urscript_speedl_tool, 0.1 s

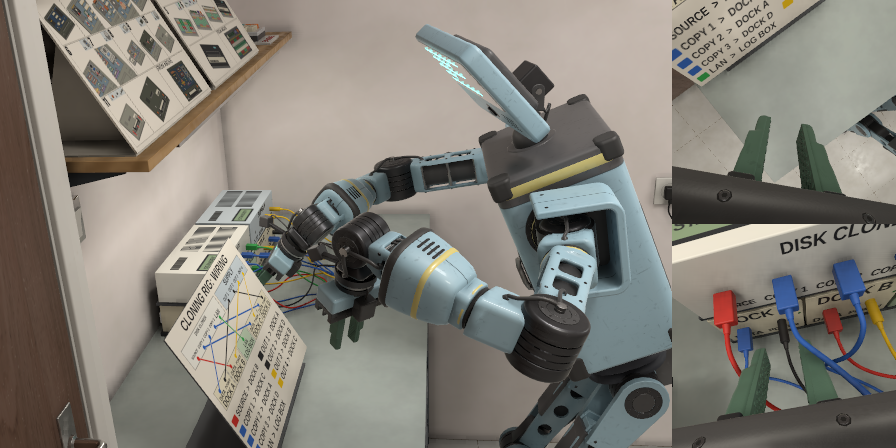R -224 805 1648, -68 72 10, 15 0 99, 28. L -18 677 1170, -16 96 24, 82 0 57, 26. Base. Camera 900, -2 37 93, 100 5 0

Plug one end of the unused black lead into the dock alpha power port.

speedl(in_tool([-0.025, 0.030, -0.183, 0.08, -0.20, -0.36]), a=5) # right
rq_move(196) # right
speedl(in_tool([0.000, 0.000, 0.000, 0.00, 0.00, 0.00]), a=5) # left
rq_move(194) # left
set_base([0.000, 0.000, 0.00])
